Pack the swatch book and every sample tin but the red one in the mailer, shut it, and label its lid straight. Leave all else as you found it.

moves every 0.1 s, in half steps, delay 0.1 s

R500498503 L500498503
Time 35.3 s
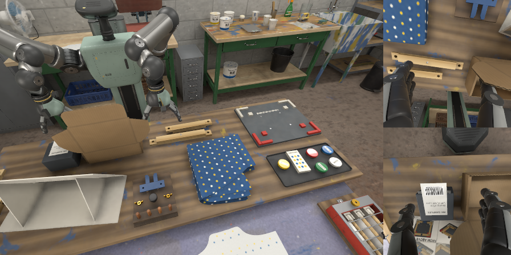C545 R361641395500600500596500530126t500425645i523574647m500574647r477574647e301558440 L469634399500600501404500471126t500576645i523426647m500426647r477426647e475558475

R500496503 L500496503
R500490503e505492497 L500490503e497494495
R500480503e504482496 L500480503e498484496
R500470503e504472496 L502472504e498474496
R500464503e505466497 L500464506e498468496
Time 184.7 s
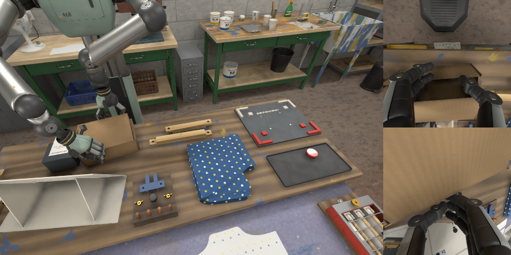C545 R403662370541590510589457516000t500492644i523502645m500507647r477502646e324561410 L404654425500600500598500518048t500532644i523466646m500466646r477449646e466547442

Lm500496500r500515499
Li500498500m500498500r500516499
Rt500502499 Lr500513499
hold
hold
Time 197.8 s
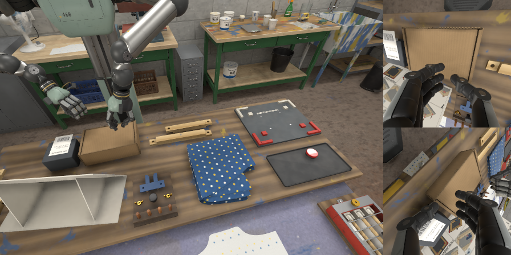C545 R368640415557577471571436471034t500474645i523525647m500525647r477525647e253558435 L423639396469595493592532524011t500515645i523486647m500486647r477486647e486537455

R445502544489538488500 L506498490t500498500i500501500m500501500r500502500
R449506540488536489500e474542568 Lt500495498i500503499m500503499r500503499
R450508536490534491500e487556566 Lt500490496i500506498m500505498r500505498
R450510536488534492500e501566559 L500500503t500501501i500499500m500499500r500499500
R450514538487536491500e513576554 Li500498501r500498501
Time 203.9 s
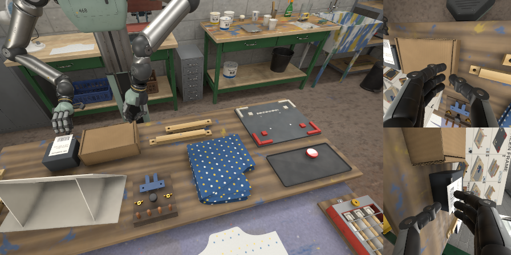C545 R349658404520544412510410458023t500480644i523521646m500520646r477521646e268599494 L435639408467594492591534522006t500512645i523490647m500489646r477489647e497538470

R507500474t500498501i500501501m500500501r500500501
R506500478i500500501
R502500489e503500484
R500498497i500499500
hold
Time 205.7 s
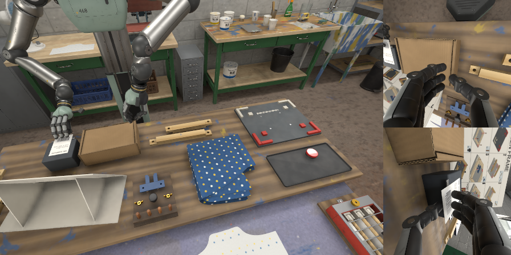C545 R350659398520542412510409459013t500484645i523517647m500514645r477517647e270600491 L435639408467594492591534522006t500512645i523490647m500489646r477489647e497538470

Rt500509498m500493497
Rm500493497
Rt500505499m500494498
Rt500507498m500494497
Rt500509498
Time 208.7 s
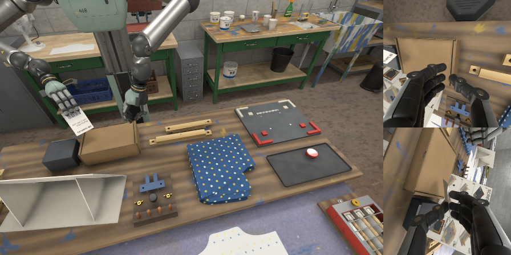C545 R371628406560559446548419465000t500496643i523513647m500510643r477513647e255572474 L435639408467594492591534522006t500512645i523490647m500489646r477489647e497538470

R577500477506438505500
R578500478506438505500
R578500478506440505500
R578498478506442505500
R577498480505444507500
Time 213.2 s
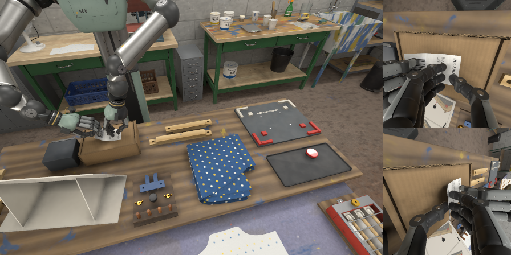C545 R394649394568571519569430519000t500496643i523513647m500510643r477513647e298576436 L413653400470595491592531525006t500512645i523490647m500489646r477489647e477548458

Re505492494 L499516504
L501510501
hold
L500506503t500503502
Lt500504502
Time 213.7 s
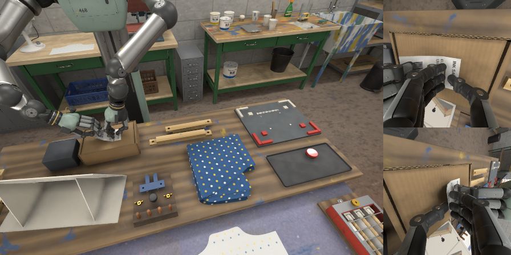C545 R394649394568571518569430519000t500497643i523513647m500510643r477513647e298575436 L412656400470595491592531525003t500510643i523490647m500489646r477489647e475549457

Rt500499500m500494498 Lt500505502
Rt500499500m500498499 Lt500506503
Rm500501500
Ri500501500m500502500r500501500 Lt500507503
Rt500499500i500502500m500502500r500502500 Lt500507503
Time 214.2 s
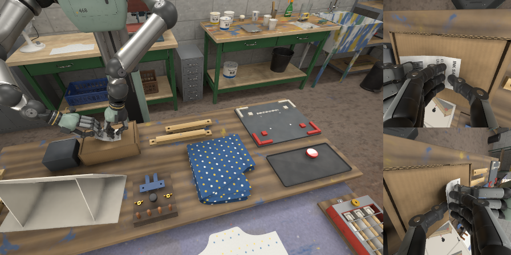C545 R394649394568571519569430519000t500495643i523513647m500511643r477513647e298575436 L412656400470595491592531525003t500510644i523490647m500489646r477489647e475549457

Lt500508503
Rt500497500i500504500m500503500r500504500 Lt500508504
Rt500489501i500507500m500508502r500506500 Lt500509504
Rt500480501i500509500m500514503r500509500
Rt500478501m500513503r500507500 Lt500509504
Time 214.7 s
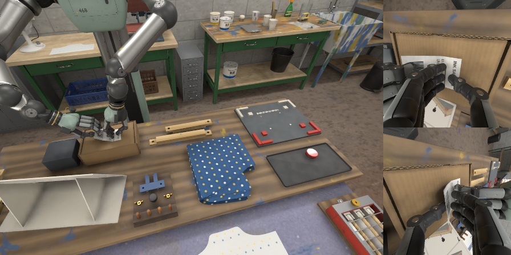C545 R394649394568571518569430519009t500489644i523518647m500516644r477518647e298575436 L412655400470595491592531525004t500511644i523490647m500489646r477489647e475549457

Rt500481500i500503500r500503500
Rt500487499m500503501
Ri500499500 Lt500510504
Rt500496499m500499500
Rt500499500m500498500 Lt500511503
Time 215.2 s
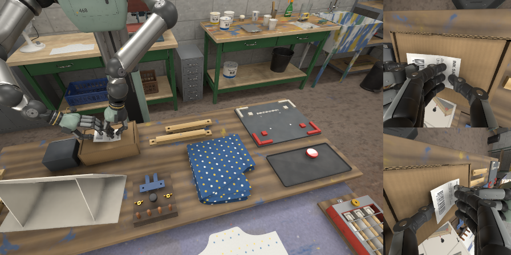C545 R394649395568571519568430519040t500469644i523523647m500526646r477523647e299575436 L412655400470595491592531525004t500511645i523490647m500489646r477489647e475549457

Rt500501500m500497500
R493498499t500503500m500497500
R484496497t500504501m500497500 Lt500511504
R473496495t500506501
R466496494t500506501 Lt500511504
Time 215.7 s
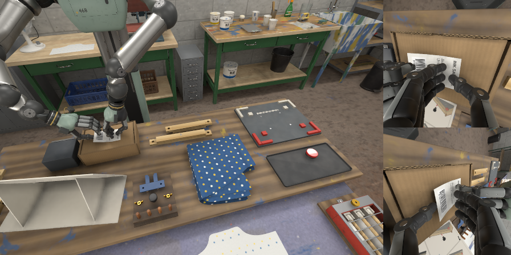C545 R392649394568571518569430519034t500471645i523522647m500523646r477523647e298575436 L412655400470595491592531525005t500512645i523490647m500489646r477489647e475549457

R463496494
R460494494
R454490491 L503508505
R449476492 L502494504501500496500
R440462492 L500482503504500490500t500511503
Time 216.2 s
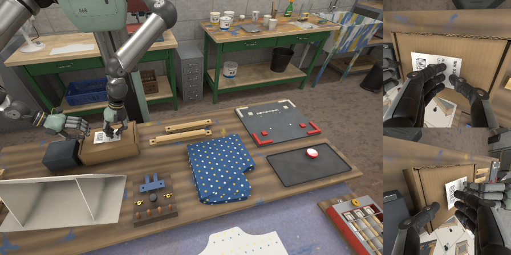C545 R380647391568571518569430519028t500476645i523522647m500522646r477523647e292573437 L412655400471595491592531525006t500513645i523490647m500489646r477489647e475549457

R437454495 L487482494507502474500
R436454497 L475490489510502461500t500497499
R435454495 L471498490510502458500t500492498
R437458495 L477508493509502465500t500491497
R456466498 L488514495503502481500
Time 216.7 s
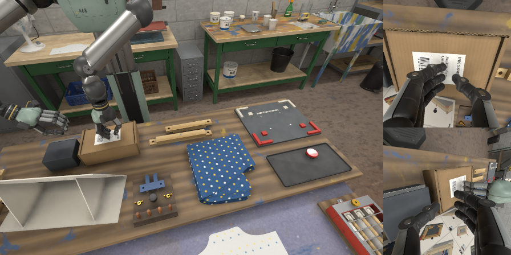C545 R362636388568571518569430519028t500476645i523522647m500522646r477523647e281565440 L408653397498600499597502524011t500517647i523489647m500489646r477489647e453545450

R476476500 L500520500
R493486502 L509516505499500499500
R503494503500500500500 L506504505
L497492503501500499500
R499500501 L484480500
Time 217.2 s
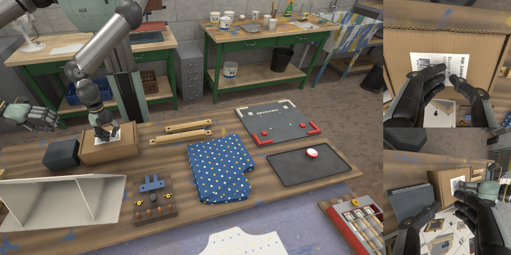C545 R357631388568571518569430519028t500476645i523522647m500522646r477523647e277562441 L407656396503600500597497524007t500513645i523489647m500489646r477489646e443547450

L456480493
L436492491
L454510497
L484522500
L503518503
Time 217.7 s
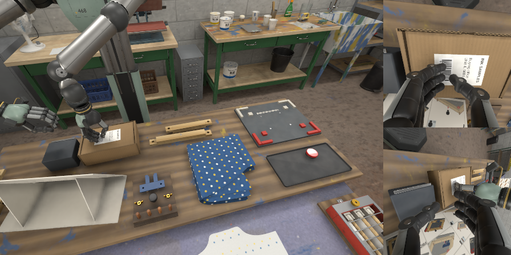C545 R356632388568571518568430519028t500476645i523522647m500522646r477523647e277562441 L396655394504600501597496524007t500513645i523489647m500489646r477489647e429549450

hold
L507492507
L505478512r500498501
L499480523r500499500
L496492531
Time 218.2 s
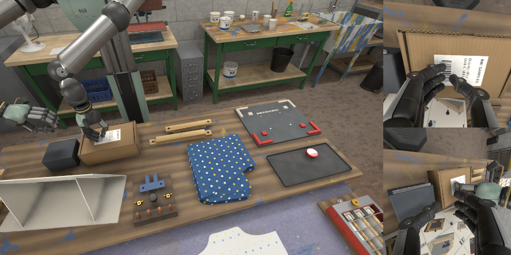C545 R357632387568571519568430519028t500476645i523522647m500522646r477523647e278562441 L396653394504600500597496524006t500513645i523489647m500489646r477489647e430549450

L499510526
L501522511
L502518504
L503504503
L510490504r500499501
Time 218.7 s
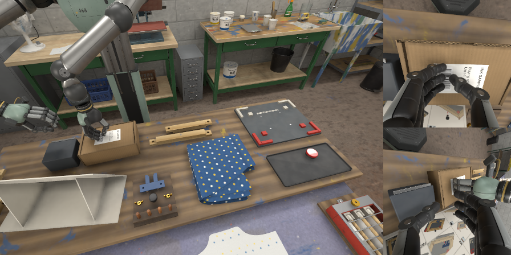C545 R356632388568571518568430519028t500476645i523522647m500522646r477523647e277562441 L395656398504600500597496524006t500513645i523490646m500490646r477490646e433550450

L519478506i500499500
L543480512e547474496
L562492520
L546510514
L516522506
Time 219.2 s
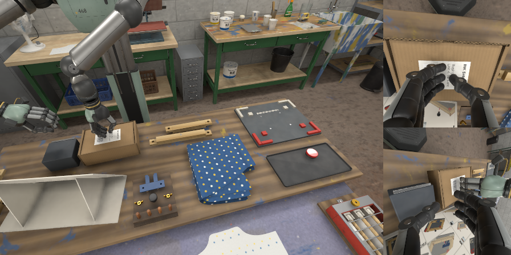C545 R357632388568571518569430519028t500476645i523522647m500522646r477523647e277562441 L405654400504600500597496524006t500513645i523489646m500489646r477489647e444545449

L500518503
L500504503
L509490505
L520478507m500499501
L549480514
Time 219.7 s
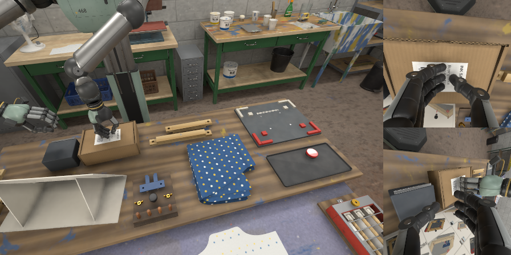C545 R356632388568571518568430519028t500476645i523522647m500522646r477523647e277562441 L406655401504600500597496524006t500513645i523489646m500489646r477489646e446546449

L571492520
L552510514
L517524507
L499520504
L499504501
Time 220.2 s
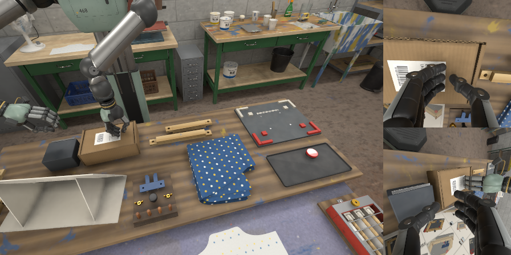C545 R357631388568571518569430519028t500476645i523522647m500522646r477523647e277562441 L416656403503600500597497524005t500513645i523489646m500490646r477490646e457545451

L503490500
L504478496
L508478485
L509492478
L505512486
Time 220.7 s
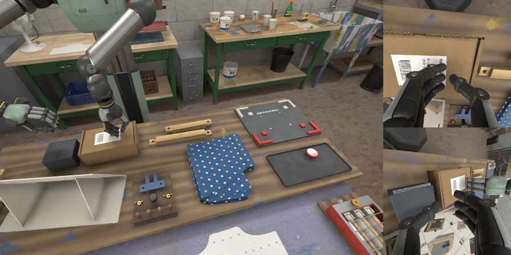C545 R357632388568571518569430519028t500476645i523522647m500522646r477523647e277562441 L417653400504600500597496524006t500513645i523489646m500489647r477489647e456544450

L500524497
L499516501
L503506503
hold
hold
